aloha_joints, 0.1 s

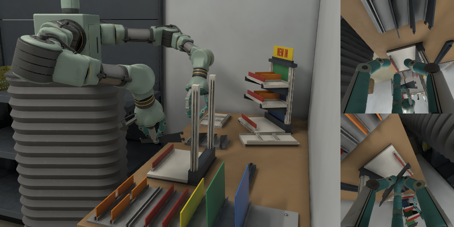R joints 65 85 -85 131 -106 58 111, 347 -291 903, 17 46 -87, -12 89 45, 0, tips 0 -9 146, 5 4 146, -5 4 145. L joints 89 24 -106 90 -82 64 31, 484 -2 905, -18 -46 -87, 98 -13 -13, 36, tips 0 26 147, 22 -13 146, -23 -13 146. Torso joints 380. Base. Camera 394 -1348 1260, 0 97 -25, 100 0 0
[1.560, 0.420, -1.854, 1.566, -1.439, 1.113, 0.545, 0.25, 0.000, 0.026, 0.147, 0.022, -0.013, 0.146, -0.023, -0.013, 0.146, 1.143, 1.479, -1.480, 2.281, -1.855, 1.018, 1.934, 0.00, 0.000, -0.009, 0.146, 0.005, 0.004, 0.146, -0.005, 0.004, 0.145, 0.380, 0.000, 0.000, 0.000]

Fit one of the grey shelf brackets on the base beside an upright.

[1.634, 0.336, -1.968, 1.549, -1.555, 1.146, 0.559, 0.25, 0.000, 0.026, 0.146, 0.022, -0.013, 0.146, -0.023, -0.013, 0.146, 1.216, 1.376, -1.470, 2.321, -2.100, 1.337, 2.132, 0.18, 0.000, 0.015, 0.131, -0.020, -0.012, 0.123, 0.021, -0.012, 0.123, 0.380, 0.000, 0.000, 0.000]
